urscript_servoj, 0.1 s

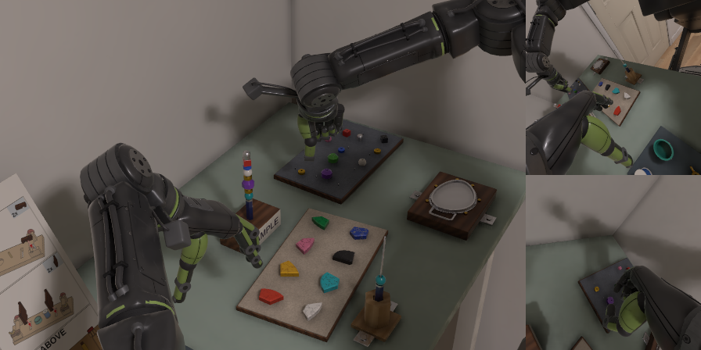R joints 111 41 -124 87 73 -85 113, 563 -342 85, -1 1 -100, 40 -92 -2, 13, tips 17 27 107, 17 66 108, 7 44 74, -10 40 66, -22 39 60. L joints 85 24 -73 71 116 -89 -66, 495 54 137, -2 0 -100, 42 91 -1, 96, tips 15 12 123, 21 -106 124, 4 -106 125, -13 -107 122, -28 -104 102. Torso joints 332. Base. Camera 65 609 789, 44 -69 -57, -86 -52 -3
servoj([1.9356, 0.7164, -2.1575, 1.5264, 1.2680, -1.4750, 1.9709]) # right
rq_move(220) # right
set_thumb([0.017, 0.027, 0.107]) # right
set_index([0.017, 0.066, 0.108]) # right
set_middle([0.007, 0.044, 0.074]) # right
set_ring([-0.010, 0.040, 0.066]) # right
set_little([-0.022, 0.039, 0.060]) # right
servoj([1.4884, 0.4232, -1.2760, 1.2385, 2.0238, -1.5499, -1.1494]) # left
rq_move(0) # left
set_thumb([0.015, 0.012, 0.123]) # left
set_index([0.021, -0.106, 0.124]) # left
set_middle([0.004, -0.106, 0.125]) # left
set_ring([-0.013, -0.107, 0.122]) # left
set_little([-0.028, -0.104, 0.102]) # left
set_torso([0.332])
set_base([0.000, 0.000, 0.0000])

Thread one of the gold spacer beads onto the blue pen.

servoj([1.8377, 0.6906, -2.1587, 1.3972, 1.2288, -1.3927, 1.9538]) # right
rq_move(219) # right
set_index([0.017, 0.067, 0.108]) # right
set_base([0.000, 0.000, 0.0003])
